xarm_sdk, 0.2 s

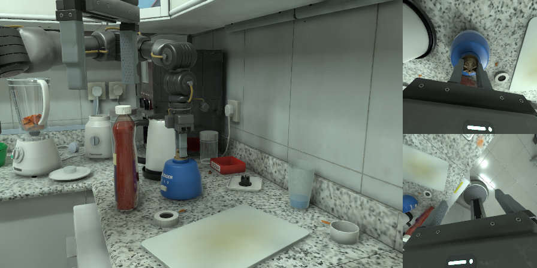R 526 -20 381, 0 0 -100, 0 -100 0, 110. L 421 538 137, 0 0 -100, 60 -80 0, 29. Base. Camera 771 -411 397, -28 94 -20, 96 29 0
right.set_servo_cartesian([526.2, -20.1, 381.3, 180.0, 0.0, 0.0])
right.set_gripper_position(850)
left.set_servo_cartesian([421.3, 538.0, 136.6, -179.9, 0.0, 37.2])
left.set_gripper_position(221)
base.move(0.0, 0.0, 0.0)

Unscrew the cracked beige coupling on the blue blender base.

right.set_servo_cartesian([526.5, -19.8, 381.2, 180.0, 0.0, 0.0])
left.set_servo_cartesian([421.5, 538.0, 136.3, -179.9, 0.0, 37.2])
left.set_gripper_position(321)
